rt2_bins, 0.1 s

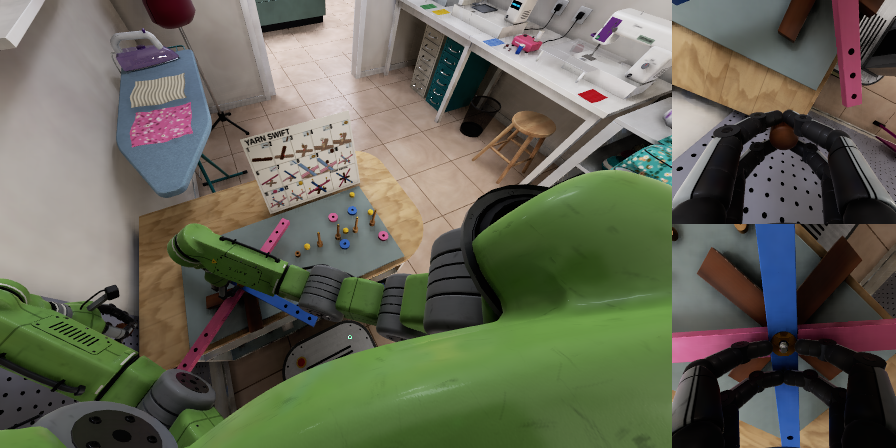R 411 168 87, -1 0 -100, -62 79 1, 21, tips 18 -18 131, 18 19 131, -18 5 131, -18 -7 130. L 357 414 193, 0 0 -100, -92 -39 0, 0, tips 19 5 146, 18 -8 145, -18 -13 147, -18 12 146. Base. Camera 94 -26 783, 47 -21 -86, -42 -91 0

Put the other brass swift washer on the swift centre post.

0 128 128 128 128 128 128 209 128 127 128 128 129 128 128 129 128 128 127 128 128 128 128 128 128 128 255 128 128 128 128 128 128 128 128 128 128 128 128 128 128 128
